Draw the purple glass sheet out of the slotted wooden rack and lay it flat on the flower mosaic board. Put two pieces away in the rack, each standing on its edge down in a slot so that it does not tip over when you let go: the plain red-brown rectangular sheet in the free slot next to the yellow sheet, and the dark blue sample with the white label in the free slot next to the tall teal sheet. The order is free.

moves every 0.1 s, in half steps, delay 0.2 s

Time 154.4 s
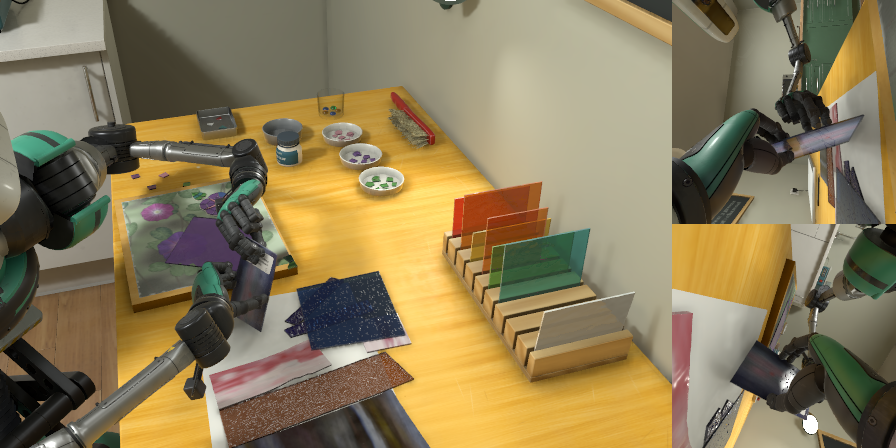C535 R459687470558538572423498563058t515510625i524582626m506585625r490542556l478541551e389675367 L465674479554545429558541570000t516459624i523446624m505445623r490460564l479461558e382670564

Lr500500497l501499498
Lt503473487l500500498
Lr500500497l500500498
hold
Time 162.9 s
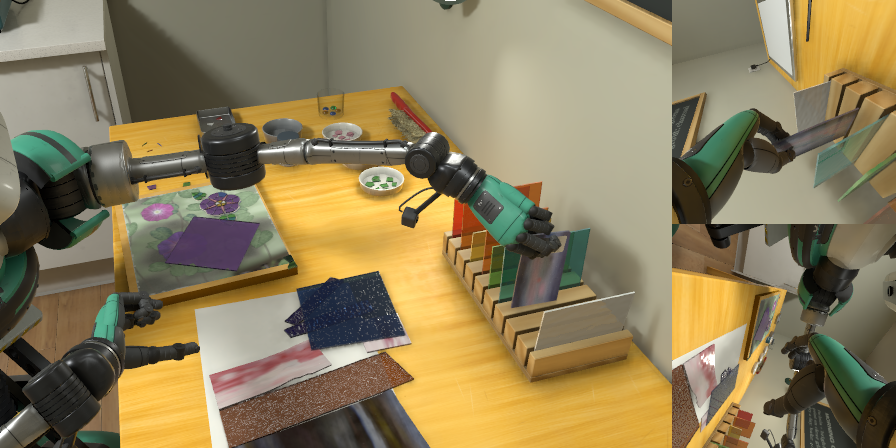C535 R441661421569538561434498576080t515499625i523595626m506595626r490540566l478539559e358666333 L576656462585548523479490597000t519460625i523446625m506446623r490457556l478459551e454640502

L498502494500496500500
L499508498500498500500
L500510500
L498510501
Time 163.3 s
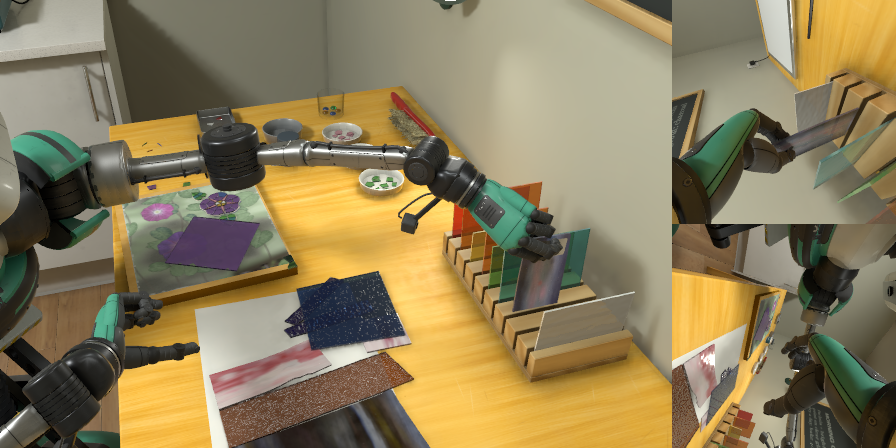C535 R441661421569538561434498576080t515499625i523595626m506595626r490540566l478539559e358666333 L576656461584548526475491596000t519460625i523446625m506446623r490457556l478459551e454640501

L498508501
L500508500
L500508500
L497510499
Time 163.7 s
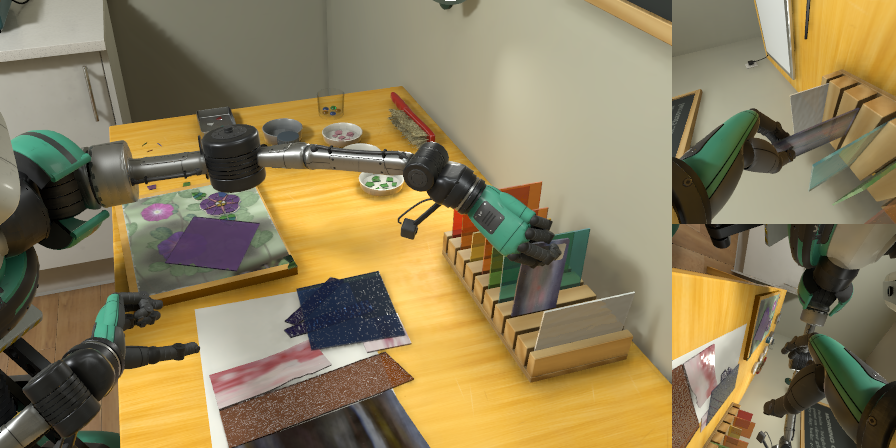C535 R441661421569538561434498576080t515499625i523595626m506595626r490540566l478539559e358666333 L576659461584548527475491596000t519460625i523446625m506446623r490457556l478459551e454641502

L498510501
L500510500
L500510500
L498510501
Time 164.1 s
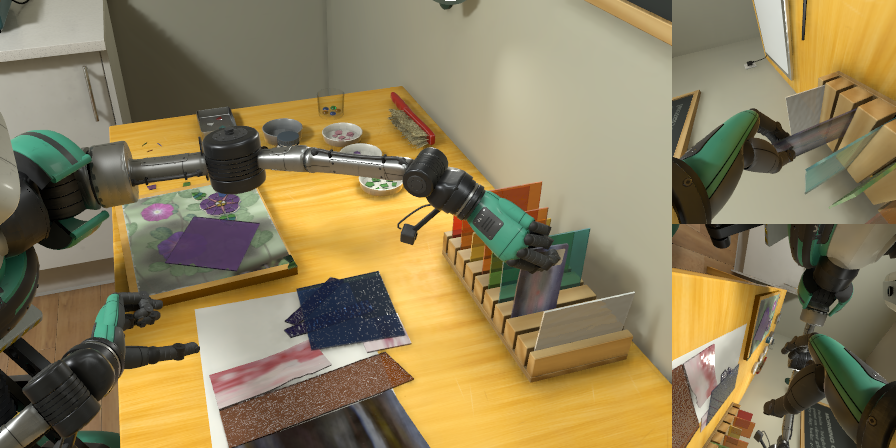C535 R441661421569538561434498576080t515499625i523595626m506595626r490540566l478539559e358666333 L576661461584548527475491596000t519460625i523446625m506446623r490457556l478459551e454643502

L498508501
L498508501
L499508498
L500510500
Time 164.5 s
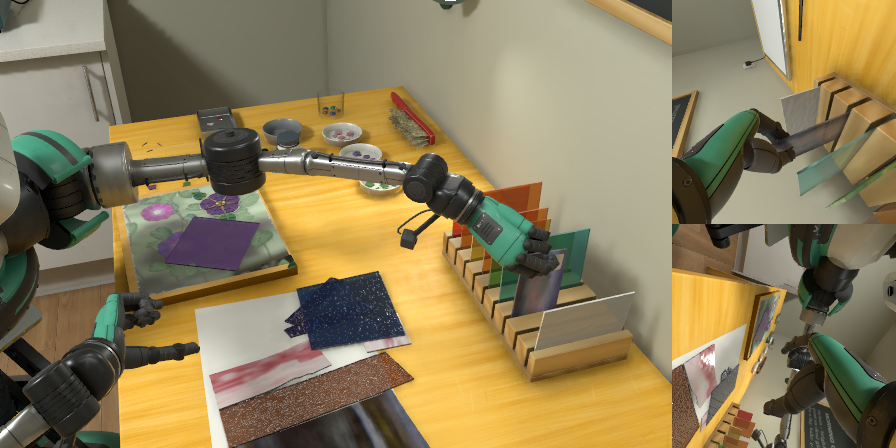C535 R441661421569538561434498576080t515499625i523595626m506595626r490540566l478539559e358666333 L576664461584548527475491596000t519460625i523446625m506446623r490457556l478459551e454643503

L500510500
L498510501
L498508501
L498508501
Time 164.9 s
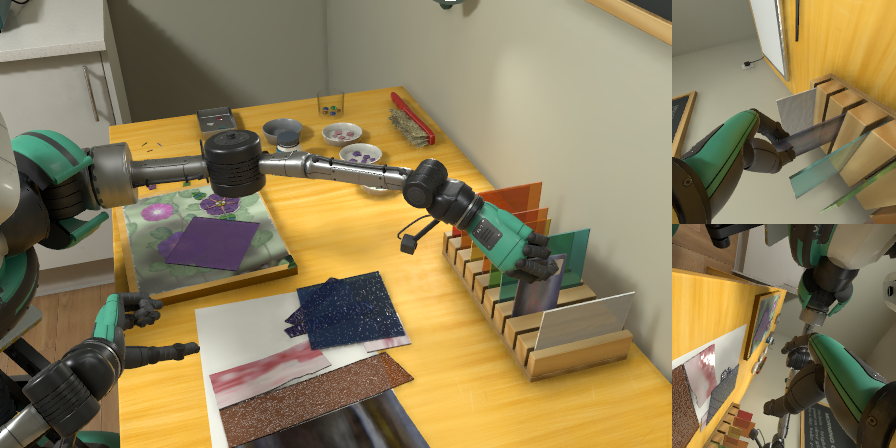C535 R441661421569538561434498576080t515499625i523595626m506595626r490540566l478539559e358666333 L576666461584548527475491596000t519460625i523446625m506446623r490457556l478459551e454644503

L500508500
L500510500
L500510500
L500498500
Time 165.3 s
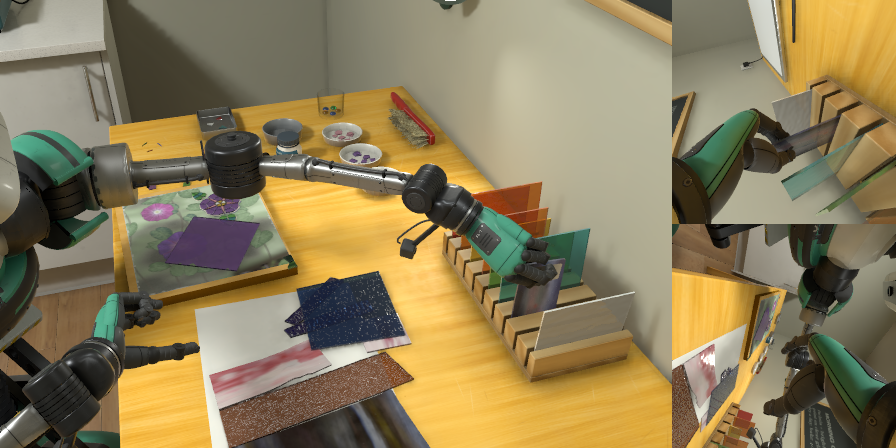C535 R441661421569538561434498576080t515499625i523595626m506595626r490540566l478539559e358666333 L576668461584547527475491596000t519460625i523446625m506446623r490457556l478459551e454646503

hold
L500498500
hold
hold
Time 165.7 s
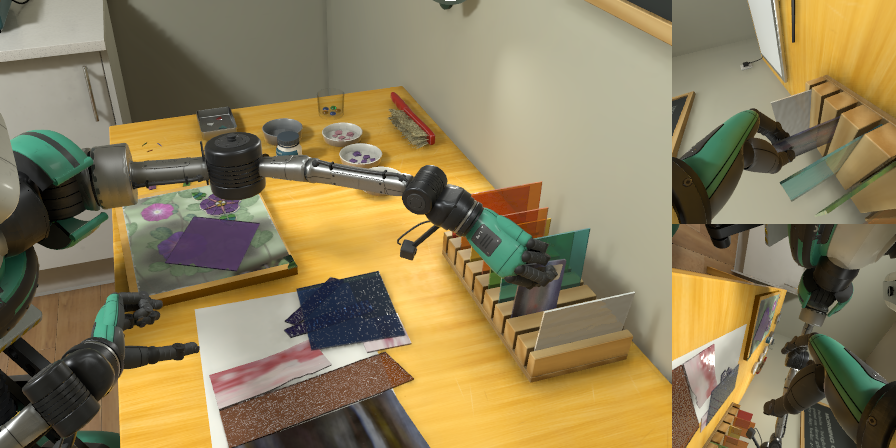C535 R441662421569538561434498576080t515499625i523595626m506595626r490540566l478539559e358666333 L576669461584548527475491596000t518460625i523446625m506446623r490457556l478459551e454646503

hold
Lt500492497i499505498
Lt500496499i500502499m500501500
Lt500501500i500499500m500499500
Li500499500
Lt500502500i500498500m500498500
Lt500502500i500498500m500497500
L499498498t500504500i500496500m500496500
Lt499507500i500495501m500494501r500502503l500500503
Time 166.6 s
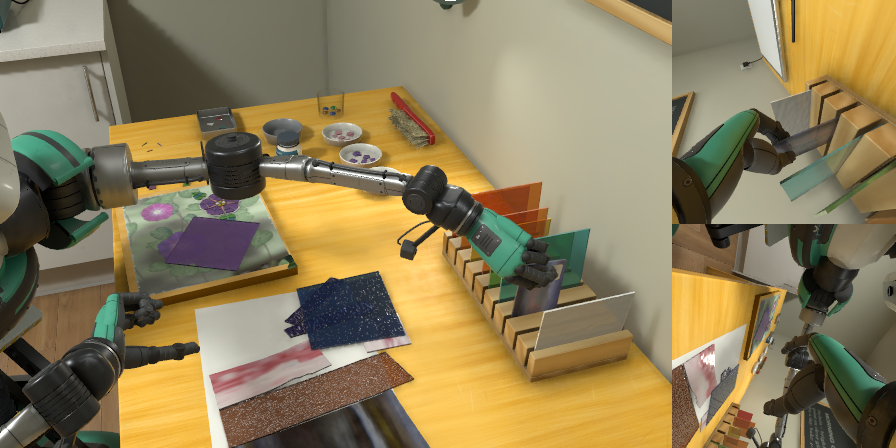C535 R441661421569538561434498576080t515499625i523595626m506595626r490540566l478539559e358666333 L576668461584548527475491596003t518462625i524444625m506444623r490457556l478459551e454646503

Lt498506500r500501503l500501503
Li500497501m500497502r500501505l501502506
Lt498502500r500501503l500501504
Li500499500r500503504l500500503
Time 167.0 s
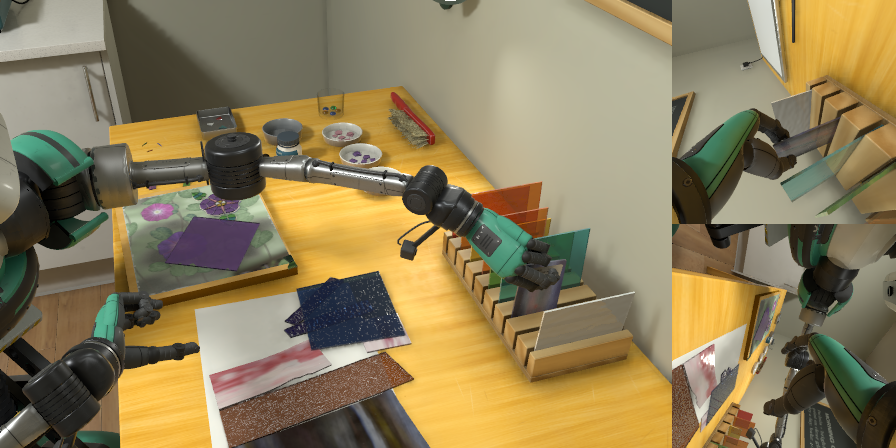C535 R441661421569538561434498576080t515499625i523595626m506595626r490540566l478539559e358666333 L576668460584548527475491596015t517468625i524439625m506438624r490458559l478459554e454646503

L499500498r500502504l500500502
hold
L499500498
Lr500499502l500500501
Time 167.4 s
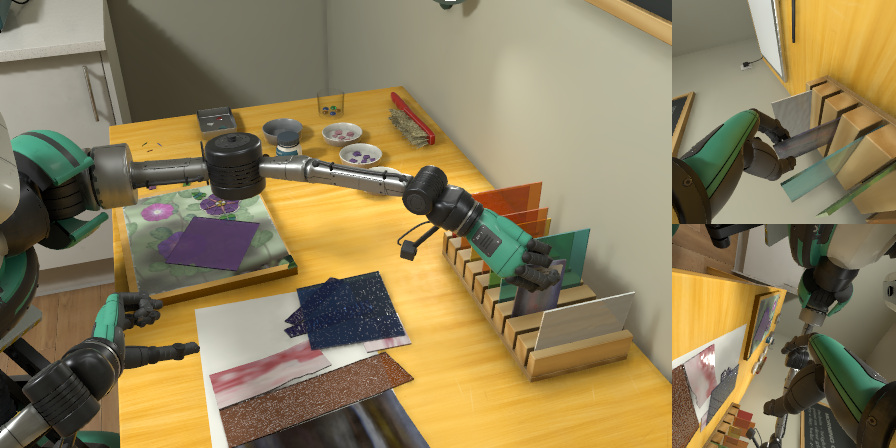C535 R441661421569538561434498576080t515499625i523595626m506595626r490540566l478539559e358666333 L576668460584548527475491596017t515470625i524438626m506437625r490460564l478460558e454646503

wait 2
L498496501l501501501
L496494499
L491488497
L484482495
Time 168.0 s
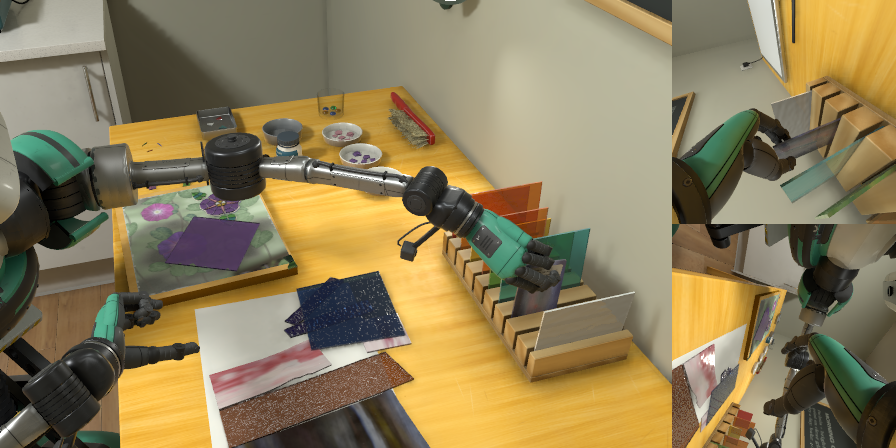C535 R441661421569538561434498576080t515499625i523595626m506595626r490540566l478539559e358666333 L576668460584548527475491596017t515470625i524437626m506437625r490459566l479461560e454645503

L479478494
L477476495
L477474495
L475470494
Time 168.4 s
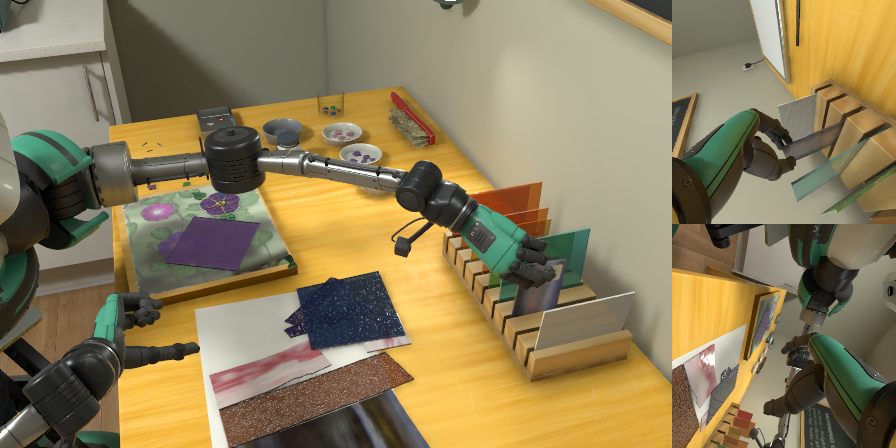C535 R441661421569538561434498576080t515499625i523595626m506595626r490540566l478539559e358666333 L573665459584547526475491596017t515470625i524437626m506437625r490459566l479461560e454644507

L470462491
L465452489
L458444487
L449444487
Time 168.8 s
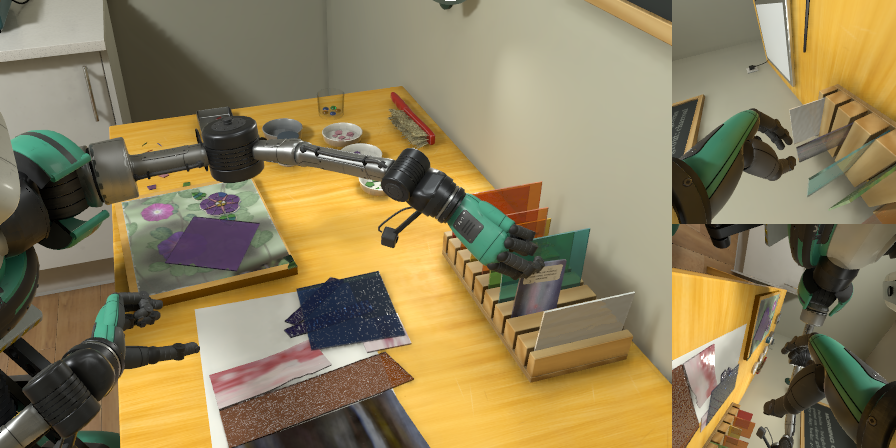C535 R441661421569538561434498575080t515499625i523594626m506595626r490540566l478539559e358666333 L567657457584547526475491596017t515470625i524437626m506437625r490459566l479461560e452641513

L440446484e487474530
L436448484
L436452484
L442460485
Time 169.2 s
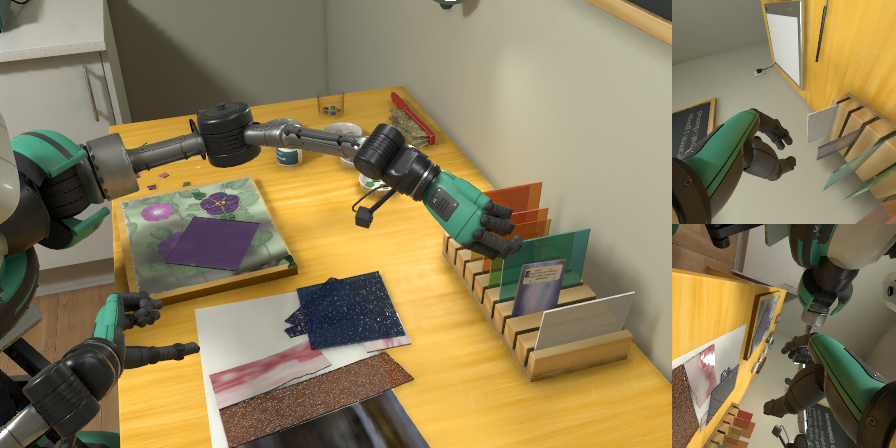C535 R441661421569538561434498575080t515499625i523595626m506595626r490540566l478539559e358666333 L557647454584547526475491596017t515470625i524437626m506437625r490459566l479461560e450637518

L461472490
L481484494
L493496498
L497498499
